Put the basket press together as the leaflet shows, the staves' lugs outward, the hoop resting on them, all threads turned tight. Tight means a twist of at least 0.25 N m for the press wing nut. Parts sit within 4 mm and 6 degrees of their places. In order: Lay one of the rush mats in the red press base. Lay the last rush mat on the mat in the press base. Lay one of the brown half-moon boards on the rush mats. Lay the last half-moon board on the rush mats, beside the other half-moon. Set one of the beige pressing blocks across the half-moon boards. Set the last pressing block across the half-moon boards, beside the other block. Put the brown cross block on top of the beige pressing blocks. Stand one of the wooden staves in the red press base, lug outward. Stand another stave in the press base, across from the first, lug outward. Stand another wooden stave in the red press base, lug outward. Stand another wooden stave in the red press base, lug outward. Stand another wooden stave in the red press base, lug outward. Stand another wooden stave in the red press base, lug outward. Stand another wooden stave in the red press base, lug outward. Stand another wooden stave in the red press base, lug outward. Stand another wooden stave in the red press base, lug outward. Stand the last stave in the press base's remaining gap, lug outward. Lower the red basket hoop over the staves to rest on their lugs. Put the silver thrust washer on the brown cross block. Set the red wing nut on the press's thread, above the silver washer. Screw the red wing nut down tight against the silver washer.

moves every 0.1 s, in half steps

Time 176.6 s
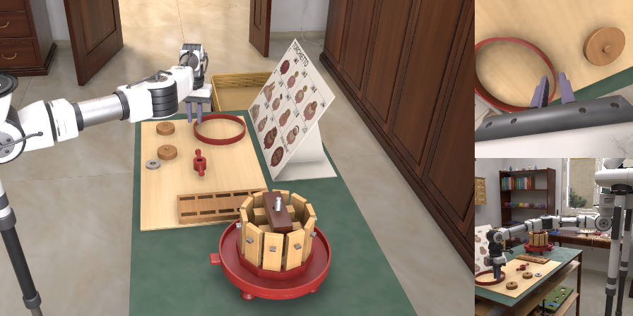C534 R469709605499600499401500515020e456640516

R499532501e497510500
R499520501
R500506500
hold
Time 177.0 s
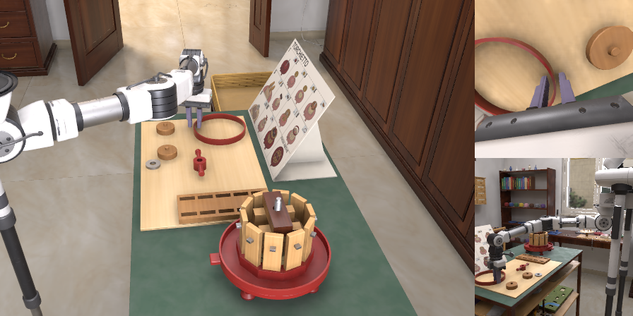C534 R469713605499600499401500515020e456642517

R500500500500502500480
hold
hold
hold
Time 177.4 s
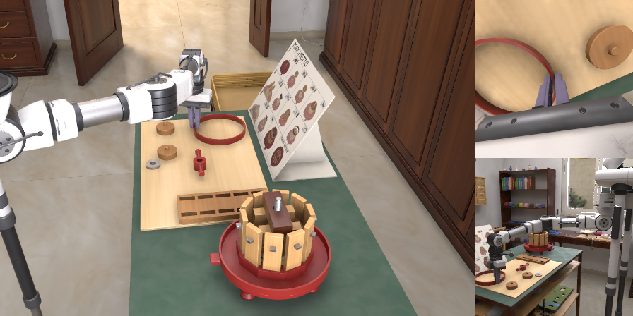C534 R469713605499600499401500516004e456642517

hold
hold
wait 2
R500484500
R501466499
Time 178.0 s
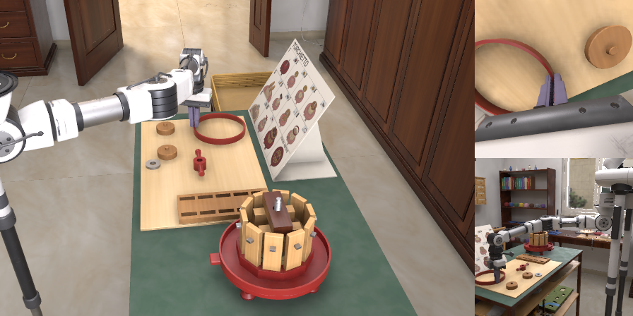C534 R469711605499600500401499516004e456641516

R505444491
R506430479
R511430450e529454448
R518440419e540458418
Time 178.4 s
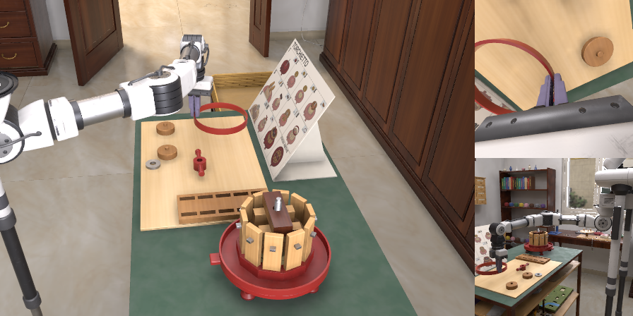C534 R471698598499600500401499516004e460635510

R524452400e541464399
R524458394e535468397
R524466391499500499500e528474395
R524464391e521474394
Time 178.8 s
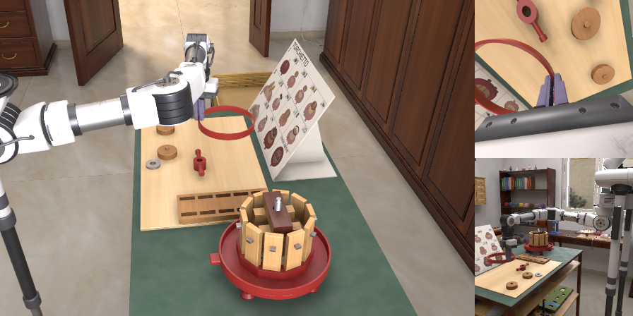C534 R476690576500600500401500516004e467628488

R525464390e514478396
R525462393e507480398
R525464393e500478400
R524464391e493476398
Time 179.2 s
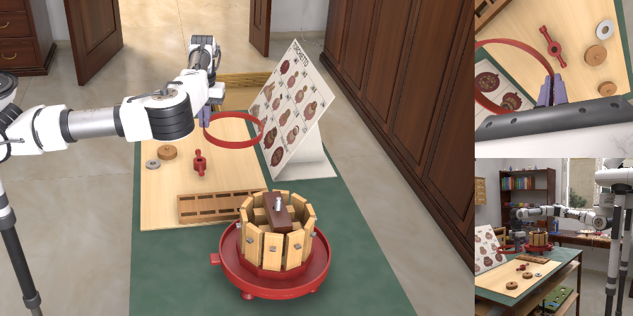C534 R481682554500600500401500516004e469624466

R525464390e487480399
R525464393e482482402
R525464393e476482405
R525464393e472482412
